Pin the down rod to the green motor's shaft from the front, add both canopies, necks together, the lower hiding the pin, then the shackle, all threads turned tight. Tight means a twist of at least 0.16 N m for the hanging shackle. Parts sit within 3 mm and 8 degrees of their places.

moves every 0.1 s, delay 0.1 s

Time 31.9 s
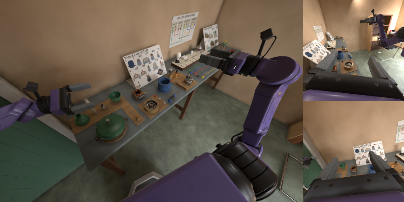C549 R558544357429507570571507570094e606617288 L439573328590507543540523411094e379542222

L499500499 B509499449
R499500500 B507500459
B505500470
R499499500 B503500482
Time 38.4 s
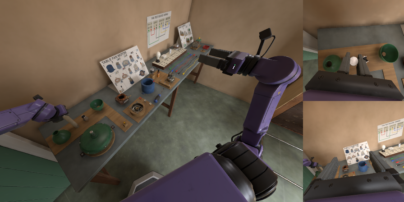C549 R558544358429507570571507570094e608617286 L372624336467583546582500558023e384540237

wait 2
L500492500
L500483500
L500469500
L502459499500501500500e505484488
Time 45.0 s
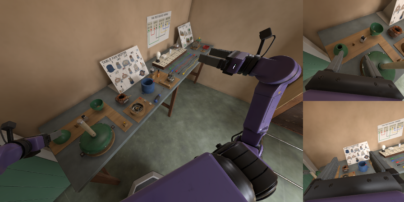C549 R558544358429507570571507570094e608616286 L378619303482571568597501525060e378582182

L468527506503489501500
L476525512502493501500
L483521513501496501500
L489516512
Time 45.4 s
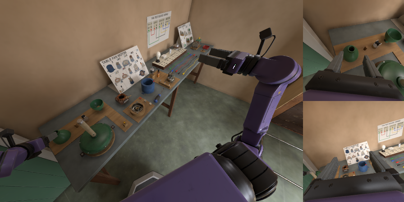C549 R558544358429507570571507570094e608616286 L365629305471568568592500540060e377579185

L494509508
hold
L499501501
hold
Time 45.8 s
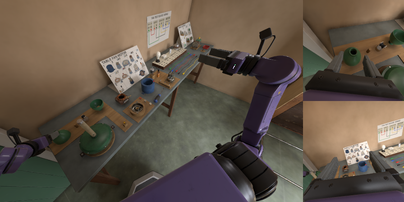C549 R558544358429507570571507570094e608616286 L362633308469567567591500541060e374569191

hold
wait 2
R502498499
R505496498501500501500
R508494496503500503500e494505502
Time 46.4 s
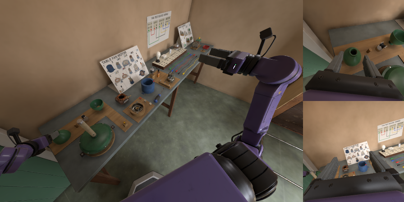C549 R558544358429507570571507570094e608616286 L362633308469567567591500541060e374569192

R512492495504501504500e490508504
R515489493505501505500e487509507
R519487491505501505500e485510509
R522486489507500507500e483510509
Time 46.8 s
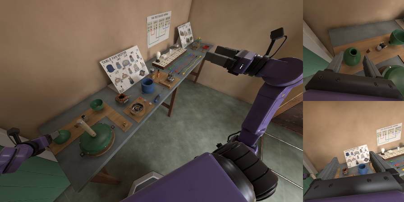C549 R563540356430499571571507570094e605619288 L362633308469567567591500541060e374569192

R525486487508500508500e479512511
R528486485509500509500e476512514
R530487483510499510500e472512518
R531489481511499511500e468511520
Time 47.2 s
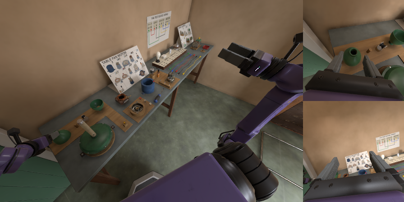C549 R572535350431485570570507571094e597623292 L362633308469567567591500541060e374569192

R532492479512498513500e464509522
R531495477513497514500e459506524
R530499477514496514500e455503526
R528503477516495515500e451498529
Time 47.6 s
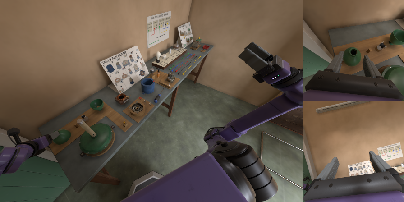C549 R584533342433463564567507574094e584627300 L362633308469567567591500541060e374569192

R527507477517494517500e448493530
R525510478519493518500e445487531
R524514480519492520500e444479530
R522519482520491522500e442472529
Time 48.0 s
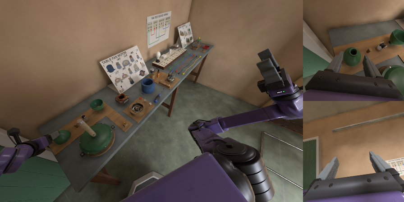C549 R595535334440436548560504580094e565625310 L362633308469567567591500541060e374569192

R518523485521489524500e441465527
R512526489522488525500e441458524
R504527494523486525500e442451519
R495527498525485525500e443445513
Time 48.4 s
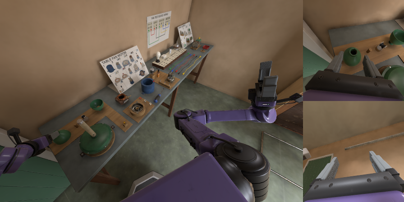C549 R601544328460410520549498587094e543613320 L362633308469567567591500541060e374569192

R486526501527484525500e445438507
R480525505527483526500e449435500
R479529512525480529500e456434494
R485542525520474533500e466438491 L500500499
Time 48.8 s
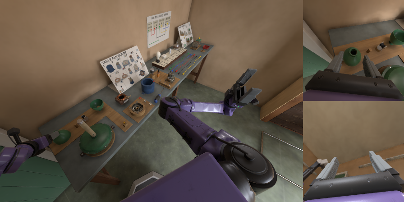C549 R596555329493402483533481593094e522591323 L362633308469567567591500541060e374569192

R491558537514469535500e481450493
R491570545510466536500e492461496
R482573547511465537500e497465497
R466571547514466538500e498466496
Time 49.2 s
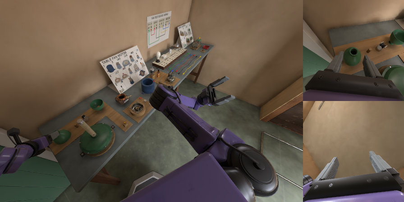C549 R591577343546415474506473596094e513571321 L362633308469567567591500541060e374569191

R449563545517469539500e499463494
R435554540515474540500e500464493
R425544535511479541500e501464492
R417535528505483541500e502466491
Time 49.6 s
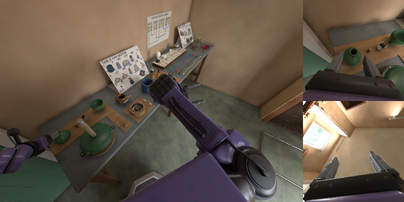C549 R571600359588455487489453587094e513558319 L362633308469567567591500541060e374569191

R414529521500484539500e504470492
R417533511496484536500e506479496
R426547500494483533500e508492503 L500500500
R436563488492484531500e511504510
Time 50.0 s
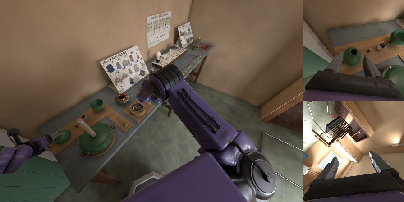C549 R540612366600503507495448586094e514548316 L362633308469567567591500541060e374569192

R442571479493486530500e513513515
R442568472493489531500e515517517
R440559468495492532500e515517516
R438548466495495533500e516516515
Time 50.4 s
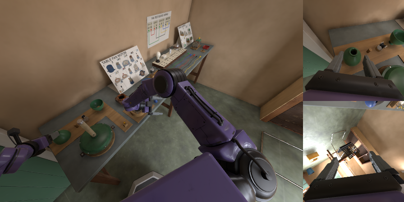C549 R516637358588541522500454589094e517551320 L362634308469567567591500541060e374569191

R437537466496498533500e516516514
R438527468496501532500e517515513
R440518471496503531500e516515512
R442509474496505530500e516514511
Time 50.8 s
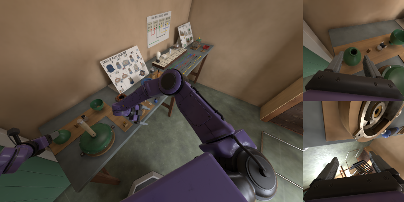C549 R492649346564574521516461591094e522556325 L362633308469567567591500541060e374569192

R446501478496507529500e515512510
R450495481496508527500e516511509
R456492485496509524500e516511508
R462490489496509522500e515513508
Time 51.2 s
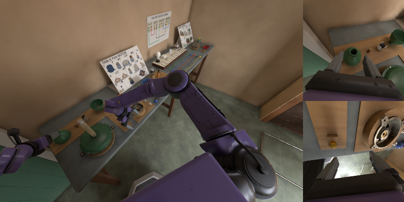C549 R471648339535593513536474590094e528560328 L362633308469567567591500541060e374569192

R469490494496510519500e517515508
R476490497496510517500
R482492499496509514500
R487493501496508511500
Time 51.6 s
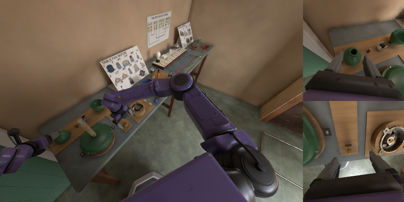C549 R459643336512599505552489585094e533565331 L362634308469567567591500541060e374569192

R490494502497507509500
R493495502497506507500e509508503
R495496502498504505500e506507502
Re504506501 Le500500500
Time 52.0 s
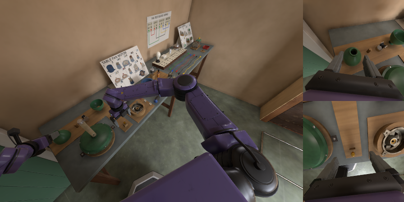C549 R456641337502600500560499580094e536567332 L362633308469567567591500541060e374569192

R499499500500501501500
hold
hold
hold
R500507500500500500460
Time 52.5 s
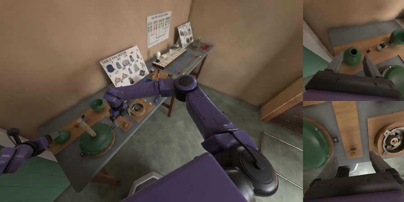C549 R455640337500600500561500579094e537569332 L362633308469567567591500541060e374568192

R499513500500500500460
R499520500499500500460
R499522500500500500469
R500520500
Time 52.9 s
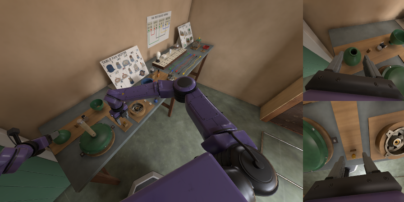C549 R455644337500600500561500579052e537571332 L362633308469567567591500541060e374568192

R500514500
R500507500
hold
hold
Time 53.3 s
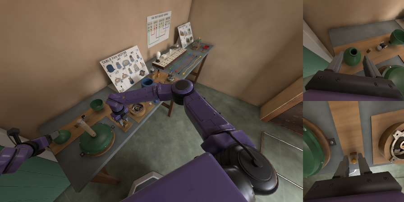C549 R455650337500600500561500579030e536574332 L362633308469567567591500541060e374568192

R501500500500500500470
hold
hold
hold
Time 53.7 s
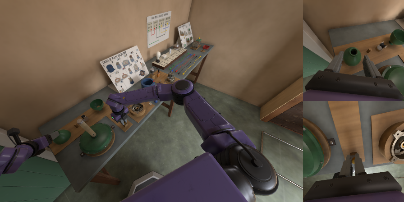C549 R455650337500600500561500579013e536574332 L362633308469567567591500541060e374568192

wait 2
R500491500
R500482500
R499471500500500501500
R499467500501500502500
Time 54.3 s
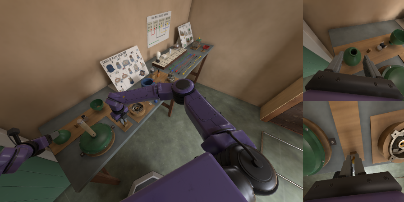C549 R455647337500600500561500579012e536572332 L362633308469567567591500541060e374568192

R498471499503500505500
R497480498506500508500
R495490496509500512500
R494496496511500515500
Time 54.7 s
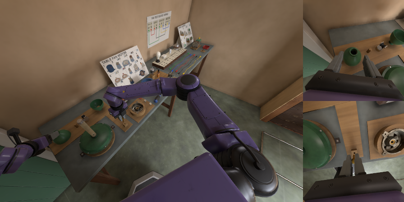C549 R454637337494600504561500579012e540567333 L362633308469567567591500541060e374568192

R493499495513500517500
R492499494513500517500
R492499494514500518500
R492499494514500518500
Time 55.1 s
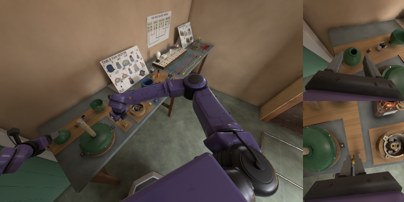C549 R451636335475595519561500579012e548568334 L362633308469567567591500541060e374568192

R493499494514500518500
R493498494513500518500
R493498493513500518500
R493497493514500518500
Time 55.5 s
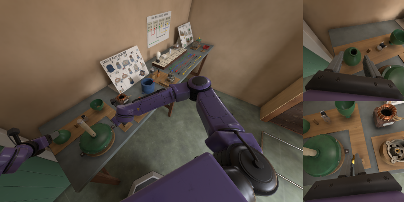C549 R449636333454582535561500579012e553572335 L362633308469567567591500541060e374568192

R493497492514500518500e506519499
R492497491514500518500e502523498
R491497486514500518500
R489497481514500518500
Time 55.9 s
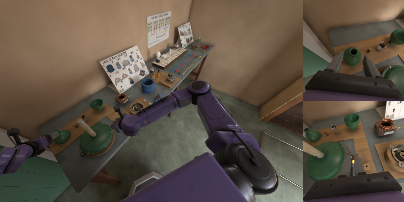C549 R446635330437562548561501579012e555578334 L362633308469567567591500541060e374568192

R487498474514500518500
R485499469515500518500
R483499462515500518500
R482499459514500518500
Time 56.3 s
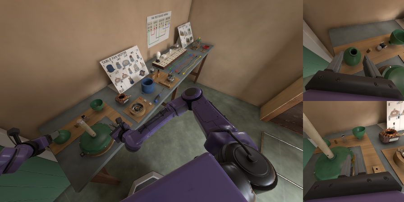C549 R441634322426537556561501579012e550587333 L362633308469567567591500541060e374568192

R483499458512500516500
R484499463511500514500
R484499473509500511500
R483500484507500509500
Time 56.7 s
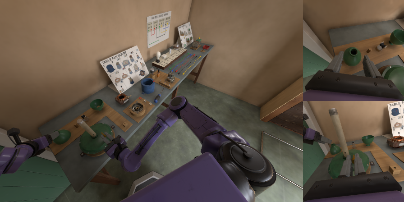C549 R435633307421511560561501579012e536597327 L362633308469567567591500541060e374568192

R484500495504500506500
R487500502
R492500504
hold
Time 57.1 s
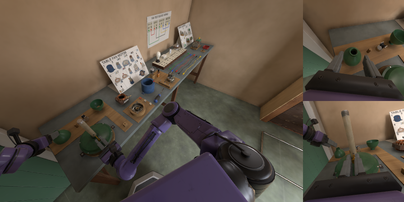C549 R429633303421500561561501579012e529600323 L362633308469567567591500541060e374568192

hold
hold
hold
R497500502501500499500
R495500503
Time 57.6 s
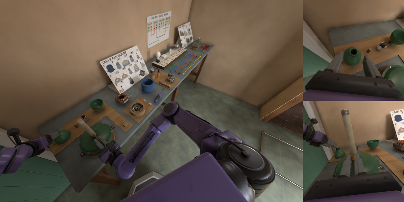C549 R428634304421500561561501579012e529600323 L362633308469567567591500541060e374568192

R493500504
R493500505
R492500507
R490499509
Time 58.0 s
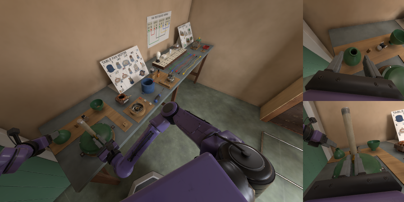C549 R426634305421500561561500579012e527600323 L362633308469567567591500541060e374568192

R488500509
R488500509
R490500507
R492500506
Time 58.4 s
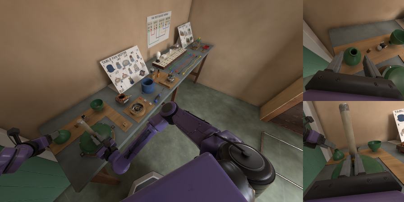C549 R421634309421500561561500579012e526599322 L362633308469567567591500541060e374568192

R495500504
hold
hold
hold
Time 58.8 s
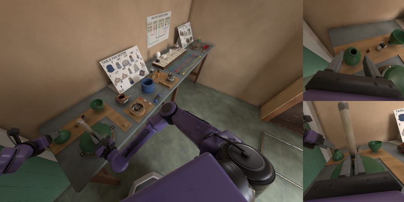C549 R420634310421501561561500579012e525599322 L362633308469567567591500541060e373568192

R498500502500500500518
hold
hold
hold
R504497497 L499501502
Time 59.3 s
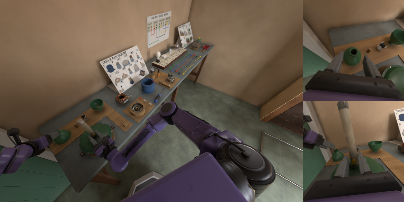C549 R420634310421501561561500579030e525599322 L362633308469567567591500541060e374568192

R509494493 L498504506
R515491492499500499500 L496509511
R519490496498500497500 L494513516501500500500
R521489504495500493500e521489513 L493515517
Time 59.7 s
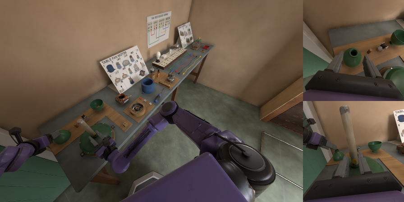C549 R422632308421501561561500579030e527598323 L361635310469567567591500541060e373564196

R522490513492501489500 L494514516
R524490520489501486500 L495512513
R526489523488501485500 L496509510
R528489524487500484500 L498506507
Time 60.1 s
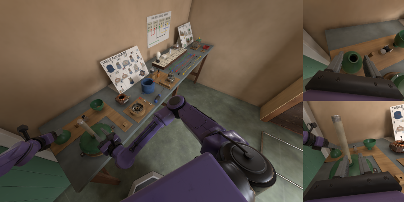C549 R431629312422517560561499579030e536593328 L359641316469567568591500541060e372561206

R529489524486500483500
R529488524486501483500 L500501500500500500460
R529488524487501483500 L500499500500500500460
R529488524487501483500 L500500499500500500460
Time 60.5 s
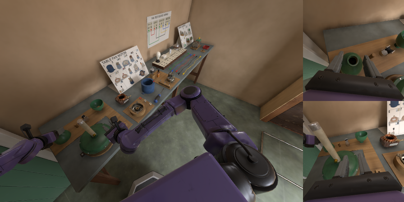C549 R441624321429543556561500579030e550582334 L358642317469567568591500541060e372561209

R530488524486500483500 L500501499500500500466
R529488523486501483500
R527489521487501484500
R523490519489501486500
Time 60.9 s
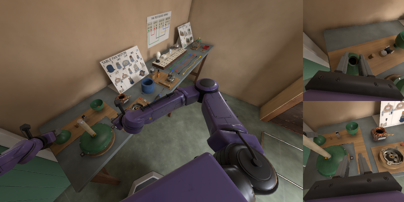C549 R452620330441565547562500579030e562573334 L358642318469566568591499541032e372561209

R520492516491500488500
R515494512493500491500
R511496508495500493500
R506497505497500496500
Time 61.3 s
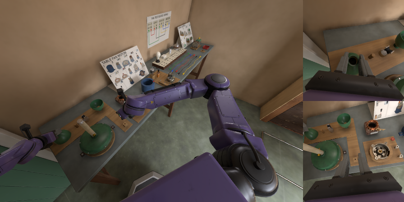C549 R460617336452579538562500578030e568567334 L358642318470566568591499541032e372561209

hold
hold
hold
L500494500
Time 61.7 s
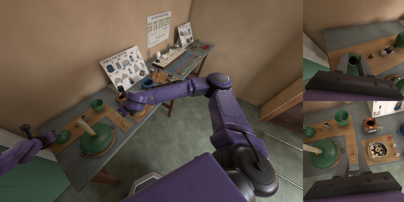C549 R462616337455582536562500578030e569566333 L358642318470566568591499541032e372561209

L500485500
L504470500499502500500
L510459499500503500500
L520451499500506500500
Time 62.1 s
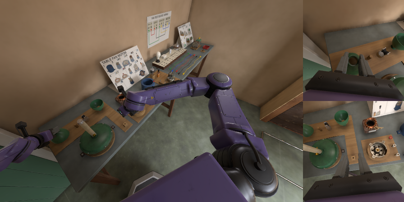C549 R462616337455582536562500578030e569566333 L359635317470567568592500540032e373559207

L527448500500509500500
L531447500499511500500
L533447500500511500500
L534447500500511500500e504499484
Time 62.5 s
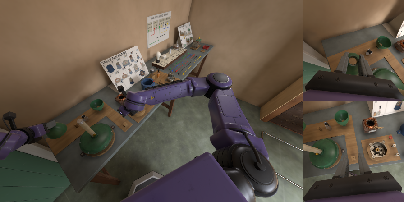C549 R462616337455582536562500578030e569566333 L368616317478567571595500530032e374553199

R501500500 L535447499500511500500e500514484
L536448499499512500500e498517490
L537450498500513500500e498514494
L542454498500514500500e499505500
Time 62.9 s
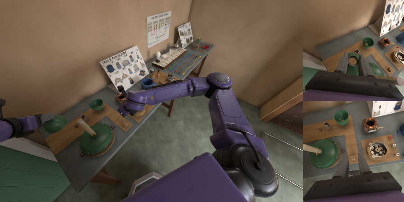C549 R462616337455582536562500578030e569566333 L381596317488567573599500516032e375555194

L548459498500516500500e499501504
L553466498500518500500e499498508
L556473497500519500500e499496510
L553480497500518499500
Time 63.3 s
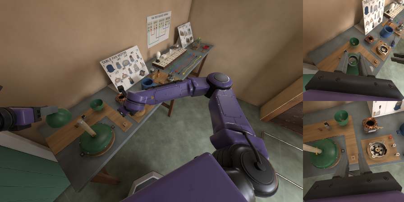C549 R462616337455582536562500578030e569566333 L399582316503567574600501496032e375556195

L548486497500516499500
L539495497500513499500
L530503498500510500500
L518509499500507500500
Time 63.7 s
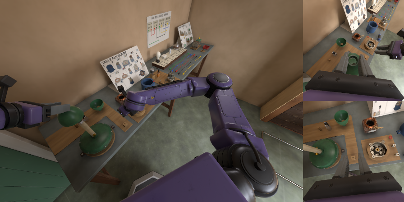C549 R462616337455582536562500578030e569566333 L415578315517567572597500477032e375553198

L509511499
L503508499
hold
hold
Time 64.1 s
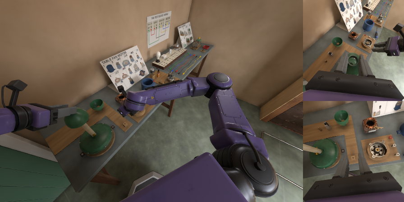C549 R462616337455582536562500578030e569566333 L419581315520567571596500473032e375553199

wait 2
L499508500
L499517499501500499500
L499529499
L500534499
